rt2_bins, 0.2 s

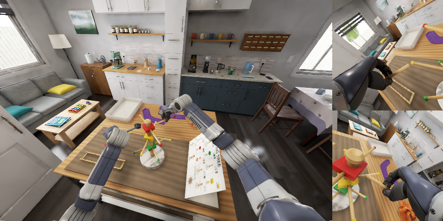R 658 4 1229, 7 4 -100, 85 53 9, 6, tips 15 36 124, 24 57 125, 6 57 125, -10 43 56, -22 42 51. L 536 283 1190, 20 16 -97, -72 -64 -26, 5, tips 15 -37 124, 24 -57 125, 7 -58 125, -10 -42 56, -22 -42 51. Base. Head 0 37. Camera 122 1 1712, 79 0 -61, 0 -100 0

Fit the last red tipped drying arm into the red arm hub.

0 128 128 128 128 128 128 255 128 128 128 128 128 128 128 128 128 128 128 128 128 128 128 124 103 146 143 108 112 255 128 128 128 128 128 128 128 128 128 128 128 128 128 128 128 128 128 128 128 128
